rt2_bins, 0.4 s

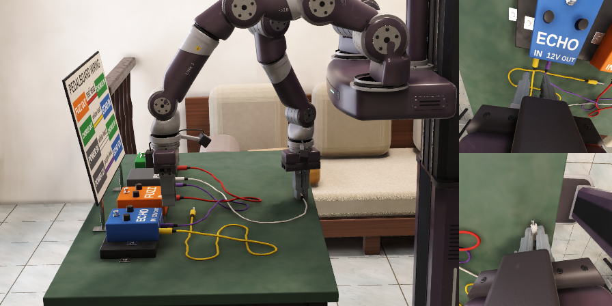R 218 -79 14, 0 1 -100, -98 -22 0, 9. L 540 230 120, -1 1 -100, 0 -100 -1, 24. Base. Camera 353 1849 703, 3 -96 -28, -100 -2 -3

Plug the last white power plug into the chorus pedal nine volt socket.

0 156 115 168 127 127 167 255 128 128 128 128 128 128 191 128 128 128
